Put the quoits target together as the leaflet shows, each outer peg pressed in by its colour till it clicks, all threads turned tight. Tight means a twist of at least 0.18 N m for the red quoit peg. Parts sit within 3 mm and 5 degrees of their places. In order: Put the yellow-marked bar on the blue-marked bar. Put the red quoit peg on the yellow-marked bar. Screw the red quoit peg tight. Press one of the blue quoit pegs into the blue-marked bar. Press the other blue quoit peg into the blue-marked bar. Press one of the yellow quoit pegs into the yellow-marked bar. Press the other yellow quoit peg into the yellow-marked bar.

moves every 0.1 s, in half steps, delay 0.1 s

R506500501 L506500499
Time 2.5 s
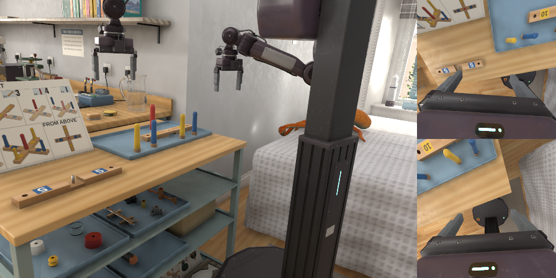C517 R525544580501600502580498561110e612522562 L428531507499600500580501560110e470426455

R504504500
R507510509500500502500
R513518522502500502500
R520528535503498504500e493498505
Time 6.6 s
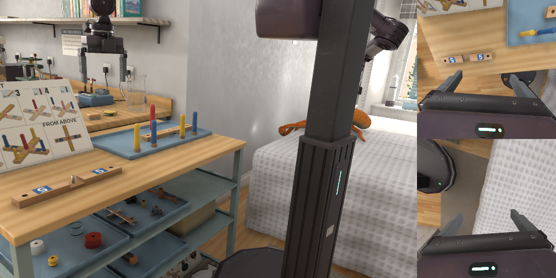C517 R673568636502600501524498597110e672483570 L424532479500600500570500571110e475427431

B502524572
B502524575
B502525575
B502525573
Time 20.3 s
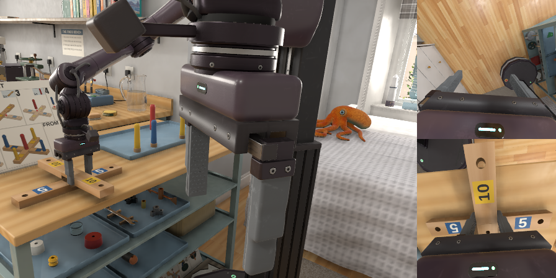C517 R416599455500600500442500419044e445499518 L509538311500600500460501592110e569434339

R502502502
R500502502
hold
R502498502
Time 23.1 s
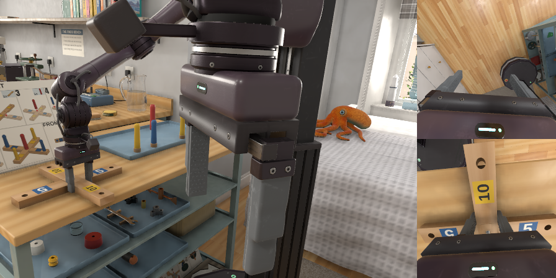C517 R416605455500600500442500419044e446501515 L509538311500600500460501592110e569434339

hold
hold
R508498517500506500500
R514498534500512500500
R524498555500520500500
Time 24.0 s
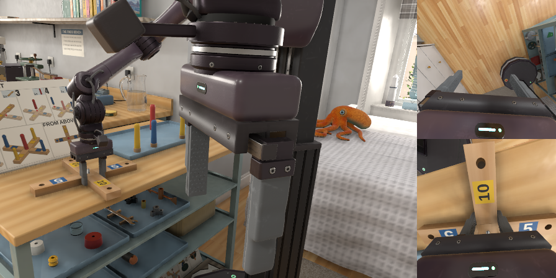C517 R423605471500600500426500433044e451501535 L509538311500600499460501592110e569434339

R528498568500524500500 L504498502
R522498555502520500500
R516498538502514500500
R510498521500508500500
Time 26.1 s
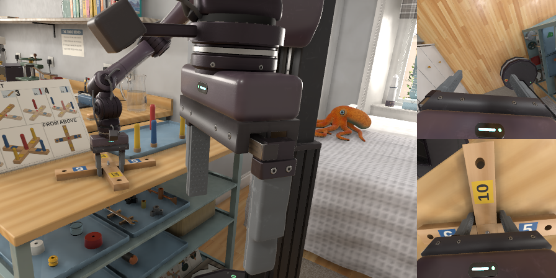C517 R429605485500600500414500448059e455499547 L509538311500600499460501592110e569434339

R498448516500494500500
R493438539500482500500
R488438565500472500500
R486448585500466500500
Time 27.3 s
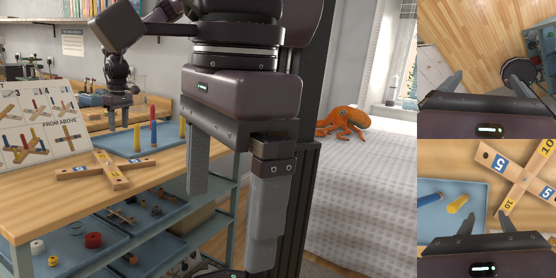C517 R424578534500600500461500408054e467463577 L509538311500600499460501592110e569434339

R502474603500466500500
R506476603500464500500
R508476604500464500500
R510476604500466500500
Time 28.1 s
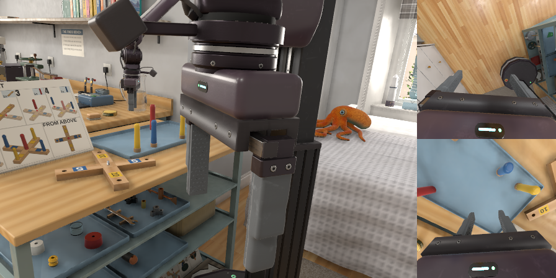C517 R426568579500600500511500401054e478442582 L509538311500600499460501592110e569434339

R520484603
R522486601
R524488602
R526488602
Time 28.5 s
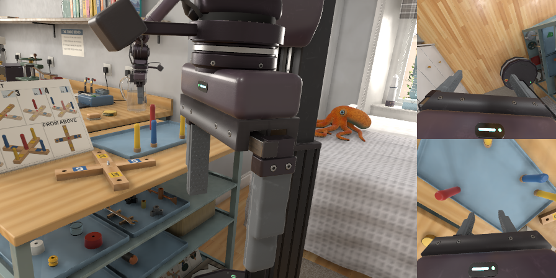C517 R430565601500600500512500401054e480440582 L509538311500600499460501592110e569434339

R530494600
R531502594
R527512576
R518520551
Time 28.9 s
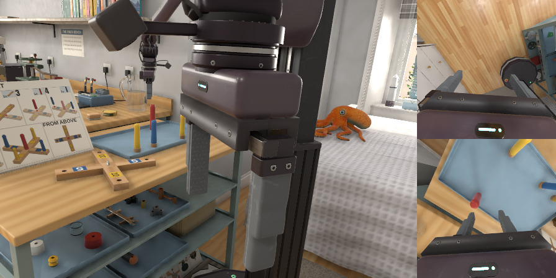C517 R436564623500600500512499401054e478444582 L509538311500600499460501592110e569434339

R511522526
R505518509
R504510502
hold
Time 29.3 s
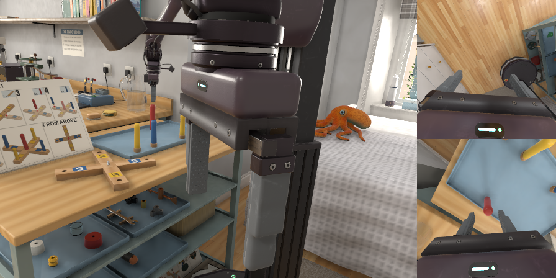C517 R438569628500600499512499401054e476448582 L509538312500600499460501592110e569434339

hold
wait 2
R502498498
R502498496
hold
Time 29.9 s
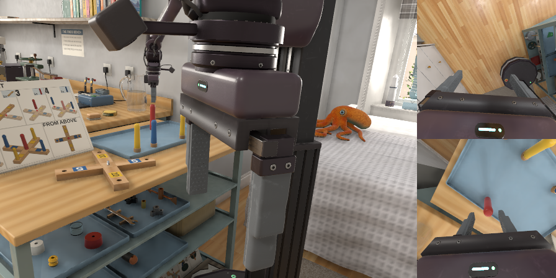C517 R438569628500600500512500401054e476448582 L509538312500600499460501592110e569434339

hold
hold
R500520496
R499544494500500500489
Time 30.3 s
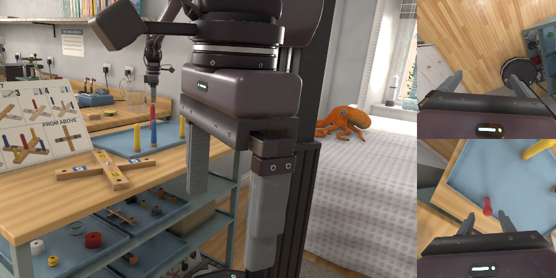C517 R438571627500600500512500401054e476449582 L509538311500600499460501592110e569434339

R499562494
R498566496
R502554498
R504534500
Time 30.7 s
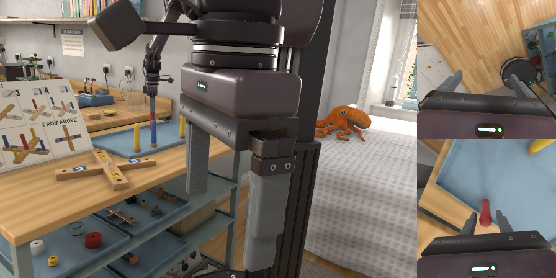C517 R437584626501600499512499401043e472461580 L509538312500600499460501592110e569434339

R502514500
hold
hold
R502498498502500502460
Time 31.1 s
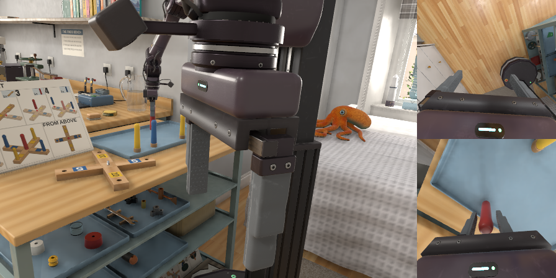C517 R438586626500600500512500401043e472463580 L509538311500600499460501592110e569434339

R502500500500500500460
R504500500500500500460
hold
R502498500500500500461
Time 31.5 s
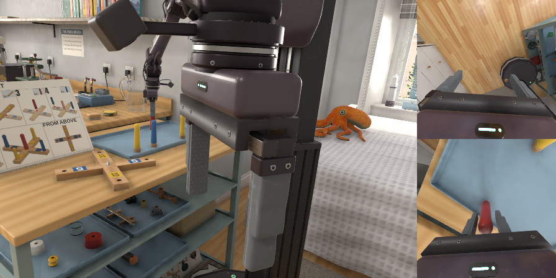C517 R438586626500600500512500401027e472462580 L509538312500600499460501592110e569434339

hold
R502496498
R502482498
R502468500
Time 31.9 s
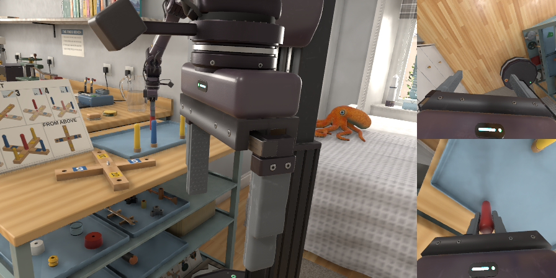C517 R438585626500600500512500401026e472461580 L509538312500600499460501592110e569434339

R502462502
R502466498
R502480498
hold
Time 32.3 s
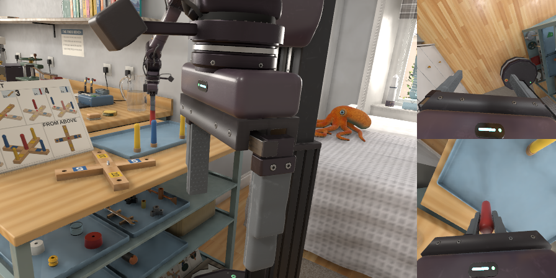C517 R438579626500600500512500401026e474455581 L509538311500600499460501592110e569434339

hold
R502498500
hold
hold
R497482488500492500500
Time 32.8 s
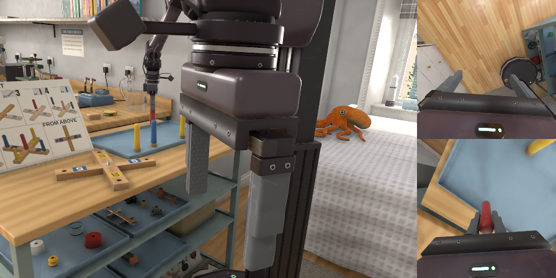C517 R438579626500600500512500401026e474455581 L509538312500600499460501592110e569434339

R491466473500484500500
R482462449500474500500
R475466426500468500500
R472470412500464500500
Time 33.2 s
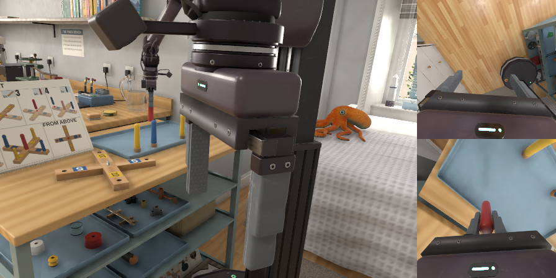C517 R434573618500600500527500404026e476447582 L509538312500600499460501592110e569434339

R473474408500464500500e512474501
R475480404500464500500e510484501
R477484405498462500500e506492501
R480486403498462500500
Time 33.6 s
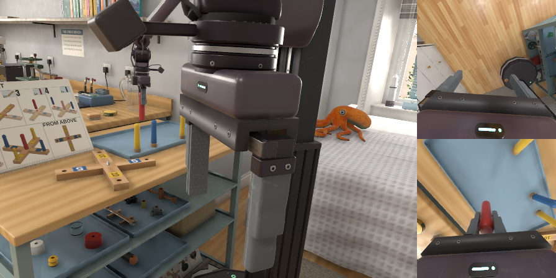C517 R428568598500600501553501415026e478442582 L509538311500600499460501592110e569434339

R482486403500464500500
R486490402500464500500
R486490402498462500500
R488492400498462500500
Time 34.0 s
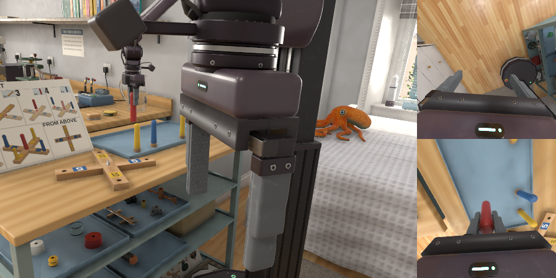C517 R424565576500600500575500433026e477443582 L509538311500600499460501592110e569434339

R490492402500464500500
R492494400500464500500
R494494401500464500500
R496496401500464500500
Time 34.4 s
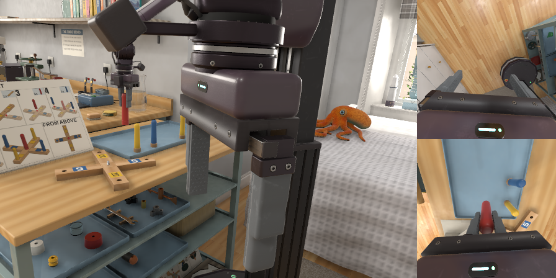C517 R421564554500600500590500457026e473450581 L509538311500600499460501592110e569434339

R498496401500462500500
R500498401500462500500
R502498400500464500500
R504500400498464500500
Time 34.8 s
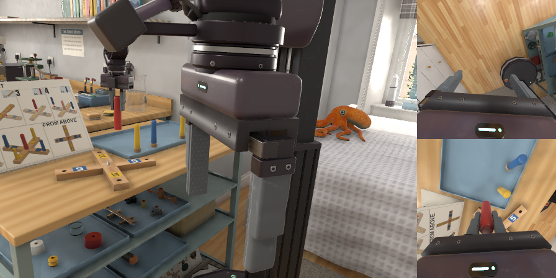C517 R420563532500600500599500484026e467462577 L509538311500600499460501592110e569434339

R506502402500464500500e458558463
R510506402500462500500
R510510402500462500500
R514516405500464500500e454548444
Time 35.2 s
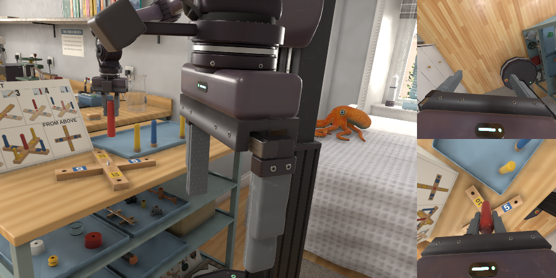C517 R421564510500600500599500513026e458474568 L509538311500600499460501592110e569434339

R515522413500466500500e453530442
R513526439500474500500e465520453
R510528465500482500500
R506526487498490500500
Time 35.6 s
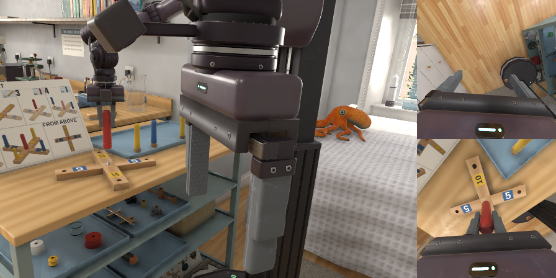C517 R424570493500600501594500535026e451480558 L509538311500600500460501592110e569434339

R504522498
R502514504
R502508504
R500504502
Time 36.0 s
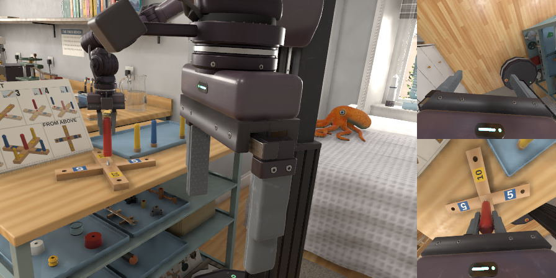C517 R424574492500600500593500538026e451481558 L509538311500600499460501592110e569434339

hold
hold
hold
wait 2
R502498504
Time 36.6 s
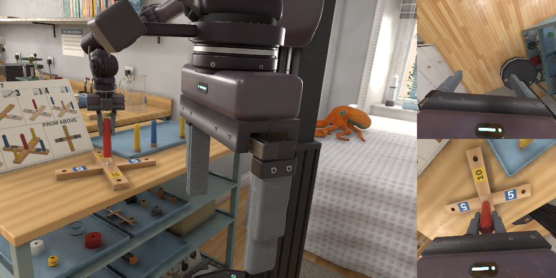C517 R424574492500600500593500537026e451481557 L509538311500600499460501592110e569434339

hold
R502500504
hold
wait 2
R502506504
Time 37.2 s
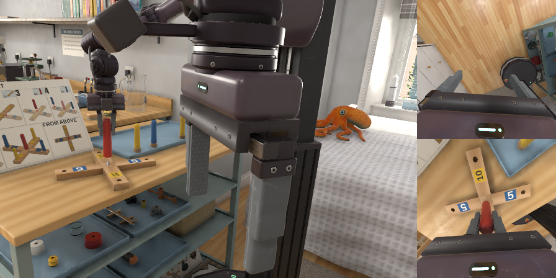C517 R424574493500600500593500537026e451481558 L509538311500600499460501592110e569434339

R503514506
R503514504
R500508502
R500504502
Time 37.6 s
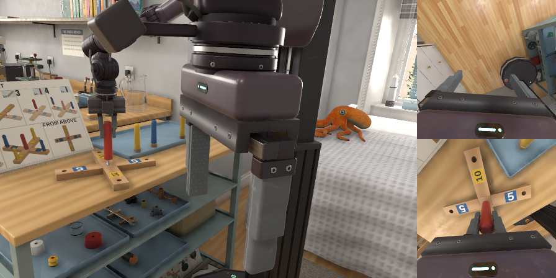C517 R424577493500600500593500537026e451482558 L509538311500600499460501592110e569434339

hold
R502500500
hold
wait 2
R502504502
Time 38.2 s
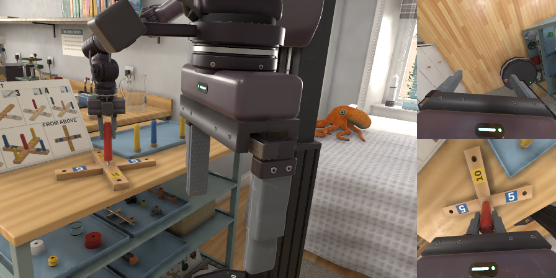C517 R424578493500600500593500537026e451482557 L509538311500600499460501592110e569434339

R500508500
R500510500
R502510502
R502510502
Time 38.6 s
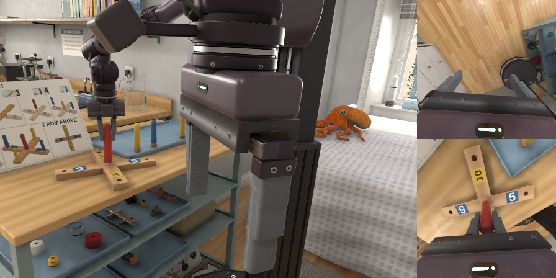C517 R424580493500600500593500537026e451483557 L509538311500600499460501592110e569434339

R502510502
R502506502
R502504502
hold
hold
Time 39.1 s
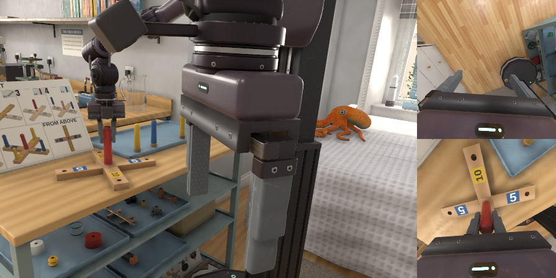C517 R424581493500600500593500537026e451484556 L509538311500600499460501592110e569434339

R502504502500544502500
R502504502500590502500
R502504502500606500500
R502504502500606500500
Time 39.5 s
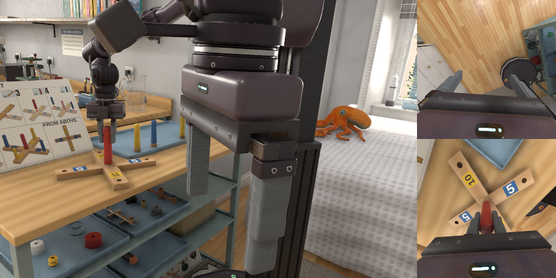C517 R424581493500600500599500486026e452485557 L509538311500600500460501592110e569434339

R502504502500608500500
R502504502500608500500
R502504502500608500500
R502504502500608500500
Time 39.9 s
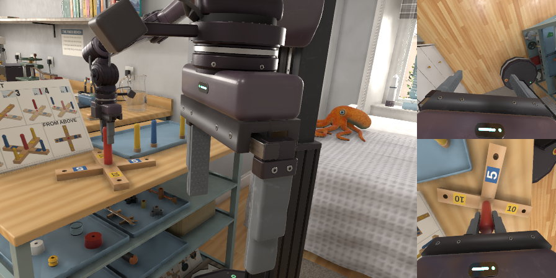C517 R424581493500600500558500419026e454488557 L509538311500600500460501592110e569434339

R502504502500608500500
R502504502500608500500
R502504502500608500500
R502504504500608500500
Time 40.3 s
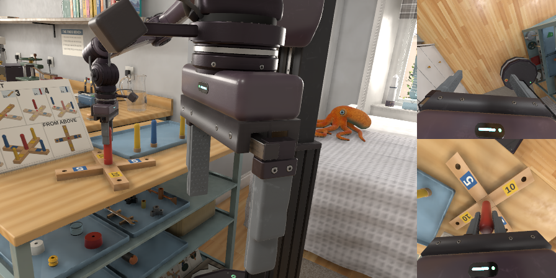C517 R424581493500600500481500402026e456491557 L509538311500600499460501592110e569434339

R502504504500608500500
R502504504500608500500
R502504504500608500500e503510494
R502504504500608500500e495500495
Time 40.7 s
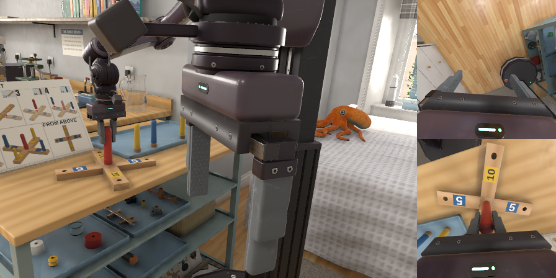C517 R424581493499600500416499446026e458493556 L509538311500600499460501592110e569434339

R502504504500608500500
R502504504500606500500
R502504504500608500500e498500498
R502504504500608500500
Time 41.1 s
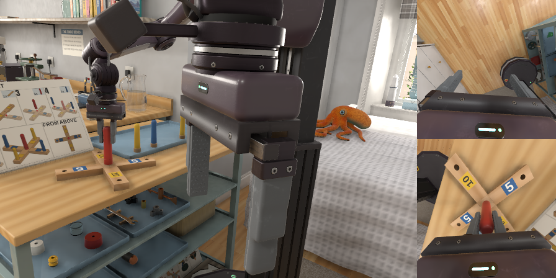C517 R424581493499600501403499523026e458493556 L509538311500600500460501592110e569434339

R502504504498608500500e498500498
R503504504498608500500e498498500
R503504504500608500500
R504504502500608500500e496500498
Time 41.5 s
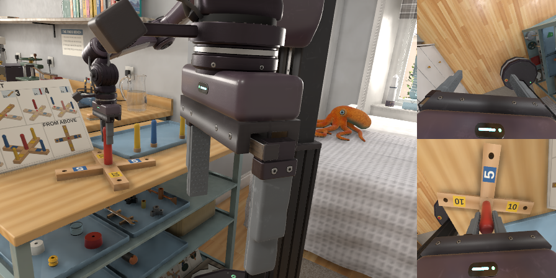C517 R424581493500600501449499586026e458493556 L509538311500600500460501592110e569434339

R504504502500608500500
R504504502498608500500
R504504502498608500500
R504504502500600500500
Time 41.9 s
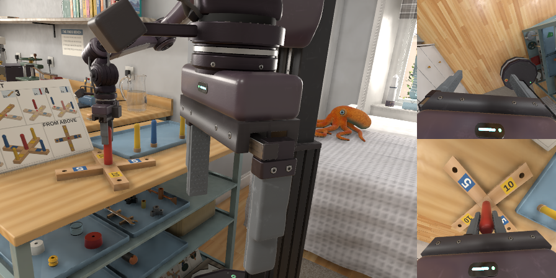C517 R424581493500600501527500596026e459495556 L509538311500600499460501592110e569434339

R504504502500562500500
R502504502498522500500
hold
hold
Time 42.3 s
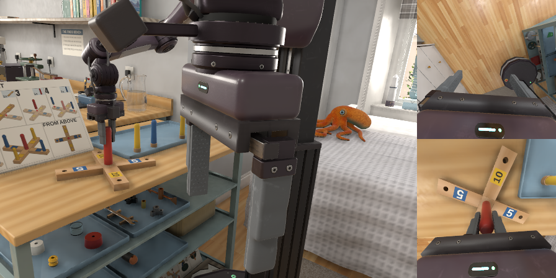C517 R424581493500600500552500585026e459496556 L509538311500600499460501592110e569434339

R502504502500500500510
hold
hold
hold
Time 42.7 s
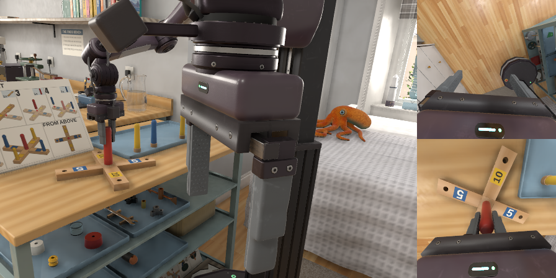C517 R424581493500600501552500585030e459496556 L509538311500600499460501592110e569434339

hold
hold
R502498502500494502500
R502498502500456500500
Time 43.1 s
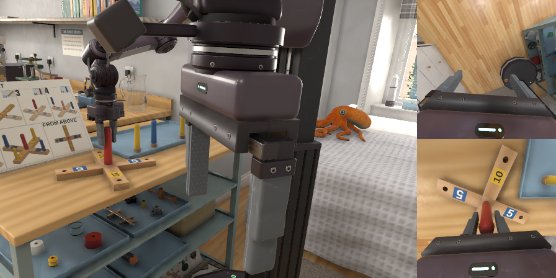C517 R424582493500600501551500586036e460496556 L509538311500600499460501592110e569434339

R502498502500416500500e488484501
R500498502500400500500
R500500502500396500500
R502500502500394500500
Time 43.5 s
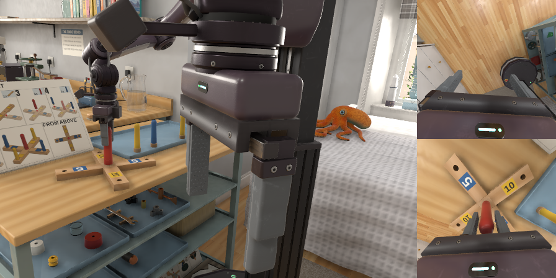C517 R424582493500600501483499599036e457493556 L509538311500600499460501592110e569434339

R502498502500396500500
R502498502500396500500
R502498502500394500500
R502500500500394500500
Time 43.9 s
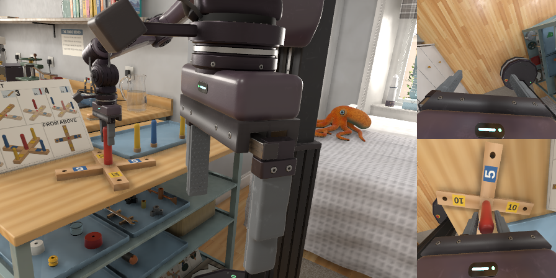C517 R424581493499600501418499557036e456490557 L509538311500600499460501592110e569434339

R502500502500396500500
R500498502500396500500
R500498502500396500500
R502500502500396500500
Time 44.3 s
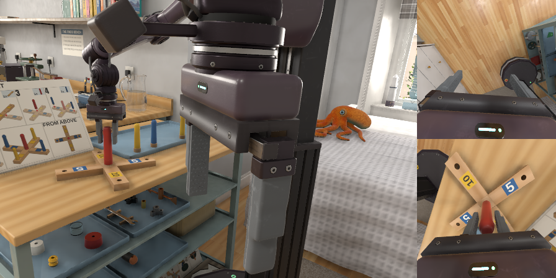C517 R424581493499600500402499481036e454488557 L509538311500600499460501592110e569434339

R502500502500396500500
R500498502500394500500e486484496
R502498502500394500500
R502498502500396500500
